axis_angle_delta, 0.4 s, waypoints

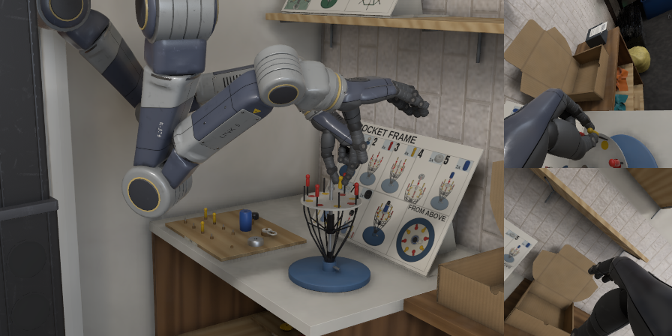R 380 -361 376, 57 -9 -82, 81 -14 57, 96, tips 15 -12 123, 21 106 124, 4 106 125, -13 107 122, -28 104 102. L 505 -139 234, 0 0 -100, -46 89 0, 0, tips 15 -38 124, 16 -55 125, 7 -45 63, -10 -42 56, -22 -41 51. Base. Camera -487 -1110 597, 60 76 -24, 78 -62 0

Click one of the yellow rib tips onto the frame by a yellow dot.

right position: 0.0 0.1 0.0; rotation: -0.93 -0.33 0.16 0.1
left position: 0.1 0.2 -0.2; rotation: -0.82 -0.57 0.09 0.3; thumb: 0.1 -1.2 -0.5; index: 0.2 1.2 -0.5; middle: 0.0 0.0 0.0; ring: 0.0 0.0 0.0; little: 0.1 0.0 0.0
base: 0.0 0.0 0.0
